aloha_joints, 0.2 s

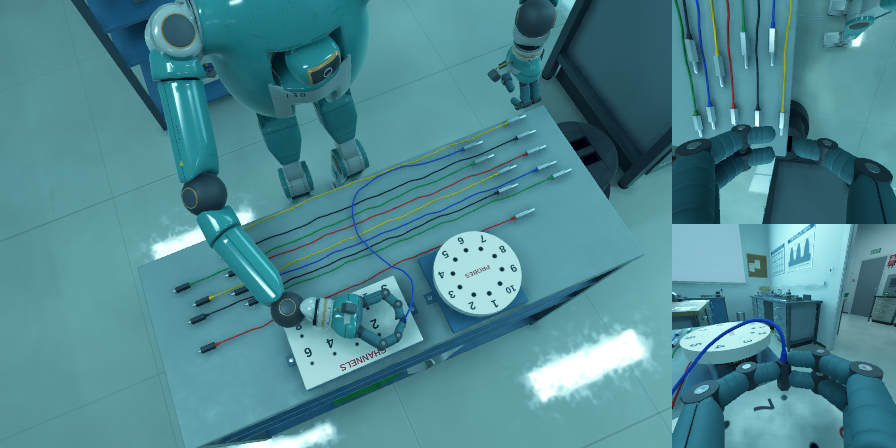R joints 65 27 -35 46 137 -43 -7, 706 -26 92, 46 88 -10, 89 -46 5, 7, tips 0 -12 129, 12 11 131, -12 11 131. L joints 51 115 -50 129 96 -65 37, 331 423 108, 7 5 -100, -100 -1 -7, 17, tips 0 18 130, 12 -16 130, -12 -16 130. Torso joints 457. Base. Camera 863 -158 1121, -37 8 -93, 37 93 -7
[0.896, 2.004, -0.873, 2.254, 1.675, -1.139, 0.643, 0.13, 0.000, 0.018, 0.130, 0.012, -0.016, 0.130, -0.012, -0.016, 0.130, 1.138, 0.473, -0.607, 0.797, 2.385, -0.743, -0.115, 0.05, 0.000, -0.012, 0.129, 0.012, 0.011, 0.131, -0.012, 0.011, 0.131, 0.457, 0.000, 0.000, 0.000]

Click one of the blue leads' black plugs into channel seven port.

[0.896, 2.004, -0.873, 2.255, 1.675, -1.139, 0.643, 0.13, 0.000, 0.017, 0.130, 0.012, -0.016, 0.130, -0.012, -0.016, 0.130, 1.140, 0.464, -0.607, 0.775, 2.382, -0.752, -0.119, 0.00, 0.000, -0.002, 0.123, 0.012, 0.002, 0.125, -0.012, 0.002, 0.126, 0.457, 0.000, 0.000, 0.000]
